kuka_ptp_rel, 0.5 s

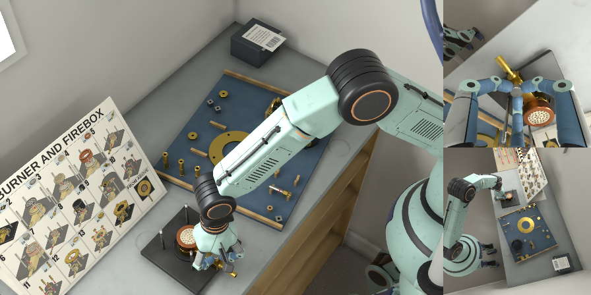R joints -50 42 92 -6 42 28, 347 422 51, 0 0 -100, 90 44 0, 16, tips 0 -17 132, 13 8 132, -14 9 131. Torso joints 308. Base. Camera -48 901 1229, 39 -49 -78, -79 -61 0

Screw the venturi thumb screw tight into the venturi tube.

PTP_REL {A1 0.07, A2 -0.04, A3 -0.02, A4 0.23, A5 0.02, A6 -51.02}
GRIP(17.8)
SET_thumb({thumb_x 0.0, thumb_y -2.1, thumb_z 0.6})
SET_index({index_x 1.5, index_y 1.0, index_z 0.5})
SET_middle({middle_x -1.6, middle_y 1.6, middle_z 0.6})
